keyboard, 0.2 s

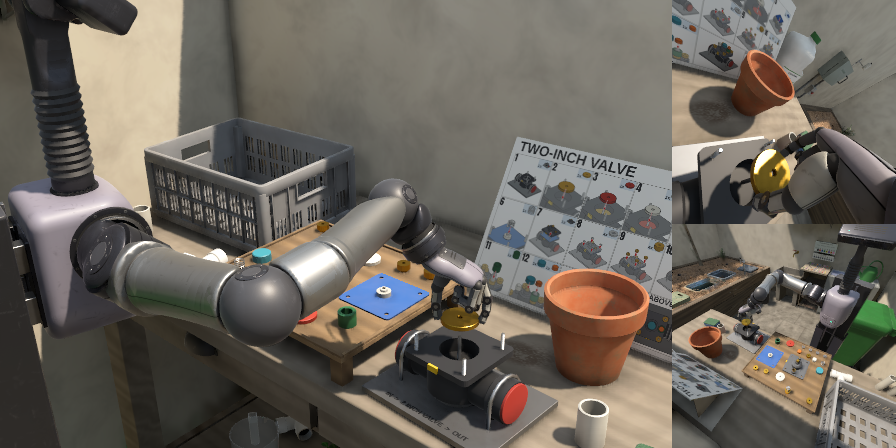R 160 616 995, 1 100 0, 96 -1 -27, 36, tips 13 4 105, 13 68 106, 5 38 53, -8 36 47. Base. Camera 768, -2 42 91, 100 4 0

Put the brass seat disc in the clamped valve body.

> f7 x15
